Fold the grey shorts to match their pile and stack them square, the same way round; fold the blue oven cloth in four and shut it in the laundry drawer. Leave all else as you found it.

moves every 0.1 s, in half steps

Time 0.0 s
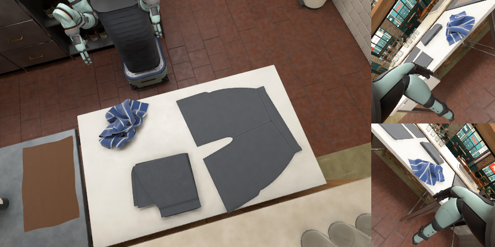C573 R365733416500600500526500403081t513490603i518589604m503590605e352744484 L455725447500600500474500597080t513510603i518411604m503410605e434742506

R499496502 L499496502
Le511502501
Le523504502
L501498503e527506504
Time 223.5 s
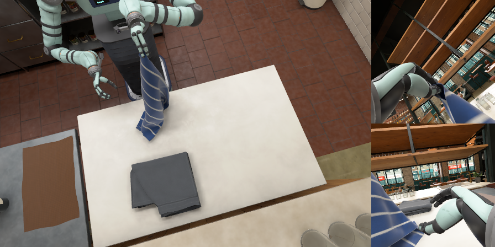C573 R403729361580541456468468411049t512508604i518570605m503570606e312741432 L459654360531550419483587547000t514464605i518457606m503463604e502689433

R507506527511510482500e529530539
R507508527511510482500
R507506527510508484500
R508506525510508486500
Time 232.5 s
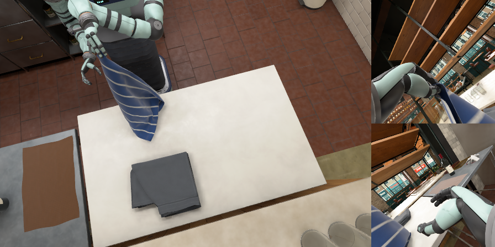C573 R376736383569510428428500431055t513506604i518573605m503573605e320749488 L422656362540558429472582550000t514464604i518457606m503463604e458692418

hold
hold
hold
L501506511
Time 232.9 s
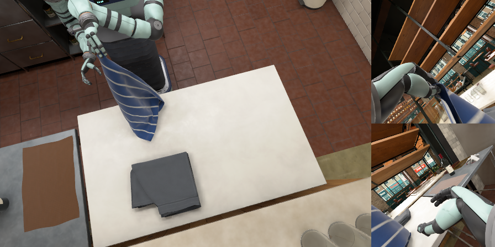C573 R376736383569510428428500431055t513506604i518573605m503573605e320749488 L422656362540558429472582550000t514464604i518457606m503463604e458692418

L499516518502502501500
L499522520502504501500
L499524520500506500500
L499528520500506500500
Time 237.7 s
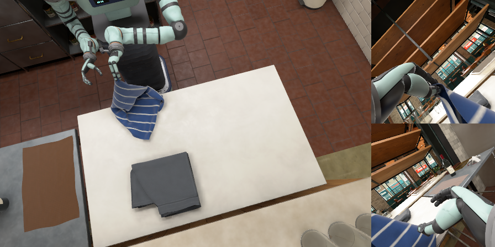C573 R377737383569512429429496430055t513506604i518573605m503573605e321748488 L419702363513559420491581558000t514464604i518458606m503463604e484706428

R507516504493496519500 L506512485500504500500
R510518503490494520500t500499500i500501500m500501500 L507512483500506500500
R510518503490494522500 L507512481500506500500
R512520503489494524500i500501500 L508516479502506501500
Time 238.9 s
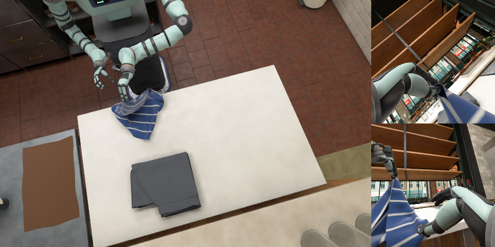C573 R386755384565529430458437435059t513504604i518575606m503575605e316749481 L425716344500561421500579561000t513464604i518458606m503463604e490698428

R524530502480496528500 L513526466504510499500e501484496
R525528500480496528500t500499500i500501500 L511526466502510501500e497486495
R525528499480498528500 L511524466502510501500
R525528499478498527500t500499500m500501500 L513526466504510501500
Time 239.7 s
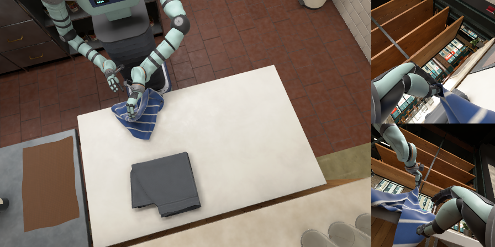C573 R397768382556529422489410458062t513502604i518577606m503576605e319751465 L430729328490565425509576565000t513464604i518458606m503463604e487696426

R527522491480498520500 L513522468504508499500
R525520490481498518500t500499500m501501500 L514520471504508499500
R525520492481498518500 L511520474504508499500t504468481
R524518494481498516500m500501500 L511518474504506501500
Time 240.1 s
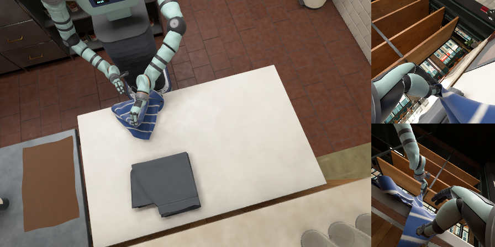C573 R404773379553524418504403475063t513501604i518577606m504577605e324752457 L433735320485568428514573567000t513464604i518458606m503463604e483696424

R522514494484498514500 L510516478504506501500
R518512495489500511500 L509512482502506499500
R511506499494500507500 L505504491
R502500501
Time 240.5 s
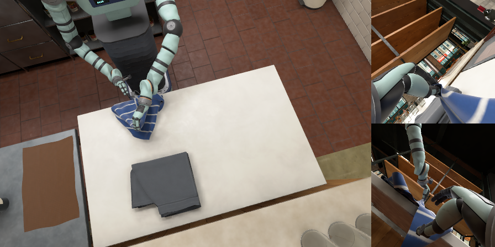C573 R407776378552521417510402482063t513501604i518577606m503577605e329752453 L434738317483569430517572567000t513463604i518458606m503463604e479698423

L499496504
hold
hold
hold
L499496502
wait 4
R500498500
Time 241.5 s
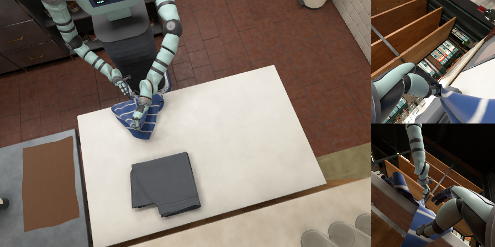C573 R407776378552521417511402482063t513501604i518577606m503577605e329752452 L434738317483569430517572567000t513463604i518458606m503463604e479699423

L499496502
R499496502
hold
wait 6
L499494502
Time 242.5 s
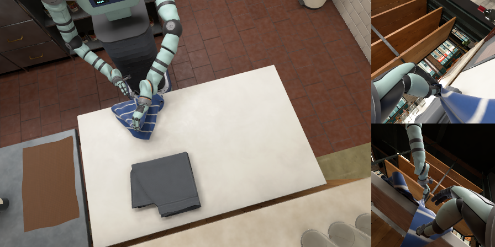C573 R407776378552521417511402482063t513501604i518577606m503577605e329752452 L434738316483569430517572567000t513463604i518458606m503463604e478699423

L500484500
L502474499
L503468497
L502462494499500502500e502474492
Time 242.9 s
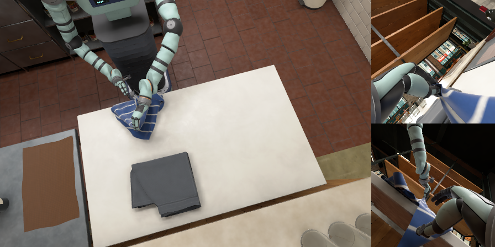C573 R407776378552521417511402482063t513501604i518577606m503577605e329752452 L434734315483569430516572567000t513463604i518458606m503463604e479696423

L502458494e502472492
L503460495e502476494
L503464495498502499500e499480496
L501470496
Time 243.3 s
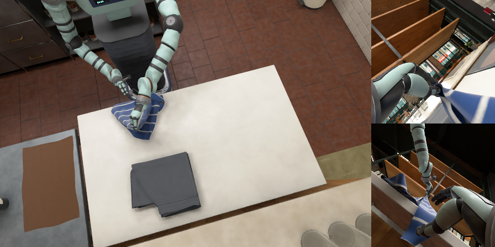C573 R407776378552521417511402482063t513501604i518577606m503577605e329752452 L435726314483569430516573567000t513464604i518458605m503463604e480690421

hold
L501492502
hold
hold
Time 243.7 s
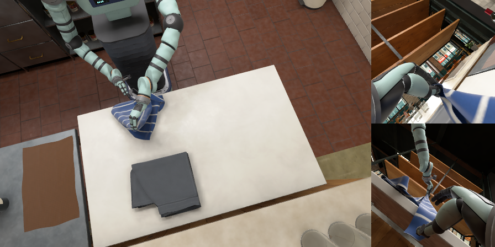C573 R407776378552521417511402482063t513501604i518577606m503577605e329752452 L435724313483569429517573567000t513464604i518458605m503463604e480689421

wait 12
R500498500t500499500i500502500m500501500 L499492502
R503498497t500497500i500503500m500503500 L500488500
R503496495 L501486498
R503496495t500497500i500502500m500503500 L501484498498500501500
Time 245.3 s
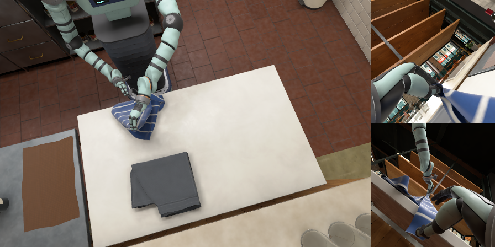C573 R407776377552521417511402482068t512499604i518579606m503580605e329752452 L435723312482569429516573567000t513464604i518458605m503463604e480688421

R503496495499500502500t500498500i500503500m500502500 L501482498
R504496493t500497500i500503500m500503500 L502482499
R504496493i500503500 L502482499
R503496495t500497500m500503500 L502482499498498499500
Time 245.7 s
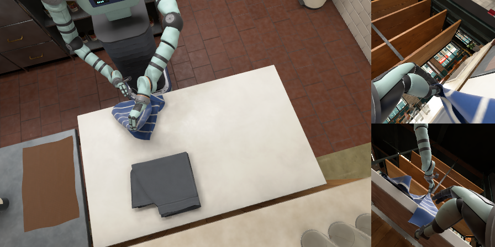C573 R408776375552521417511402482074t512496604i518583606m503583605e330752450 L435720311482568429516573566000t513464604i518458605m503463604e480687421

R503496495i500501500 L500484500
R503496497502502501500 L500486500
hold
R499498502500500500500
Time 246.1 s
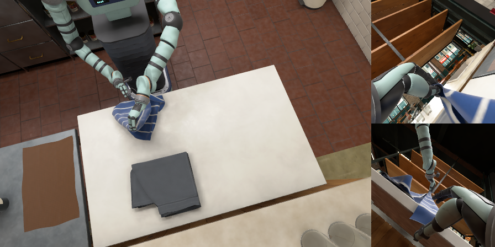C573 R409776374551522417511402481078t512494604i518584606m503584605e331752450 L436718311483567428516574566000t513464604i518458605m503463604e479685420

hold
hold
hold
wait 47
R502498499
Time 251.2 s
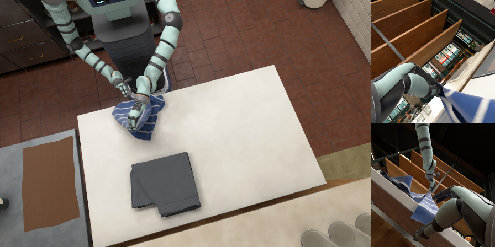C573 R408776374551522417511402481078t512494604i518584606m503584605e331752450 L436718311483567428516574566000t513464604i518458605m503463604e479685420

R505498495
R506498493t500501500
R506498491
R506498491
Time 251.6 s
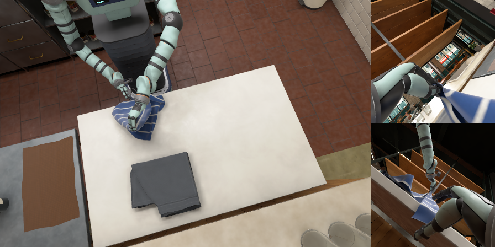C573 R410776372551522417511402481077t512494604i518584606m503584605e333752448 L436718311483567428516574566000t513464604i518458605m503463604e479685420

R506498493m500499500
R506498493
R506498493
R506496493
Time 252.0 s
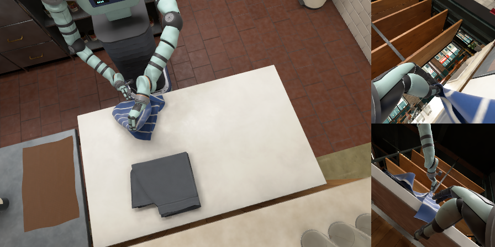C573 R411777370551522417511402482076t512495604i518584606m503584605e335751446 L436718311483567428516574566000t513463604i518458605m503463604e479685420

R506498491i500499500e505496481
R506498491e504496478
R506496491e507496483
R506496493t500501500e508496486
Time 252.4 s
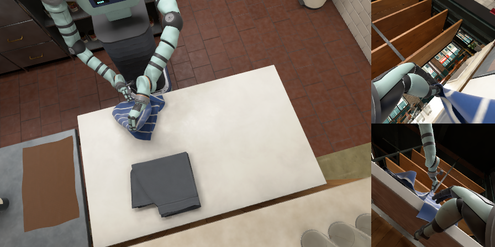C573 R413777368551522417511402481076t512495604i518583606m503584605e336751443 L436718311483567428516574566000t513463604i518458605m503463604e480685420

R506496493e507494483
R506496493e507496483
R506496493e508494486
R506496493m500499500e508494486
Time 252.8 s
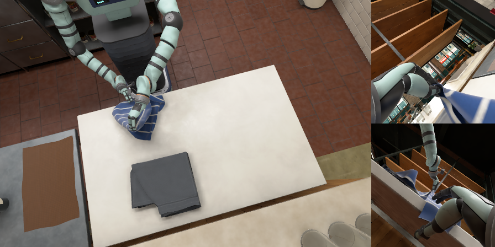C573 R414776366551522417511402482075t513496604i518583606m503584605e337750439 L436718311483567428516574566000t513463604i518458605m503463604e480685420

R504496493e508496486
R503494495t500504500i500496500m500496500
R502490499t500507501i499497501m500498500
R499486504t500501500i499500500m500499500
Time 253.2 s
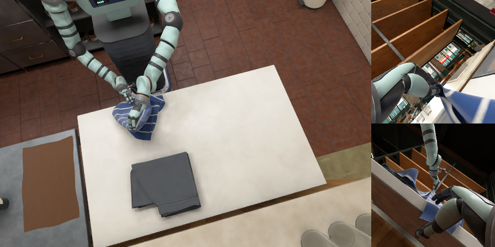C573 R415776364551522417511402481070t513498605i518581606m503581605e337749438 L436718311483567428516574566000t513463604i518458605m503463604e480685420

R497488510t500503500i500497500m500495500
R497492512i500498499
R497496512
R497494512t500503500i500497500m500497500
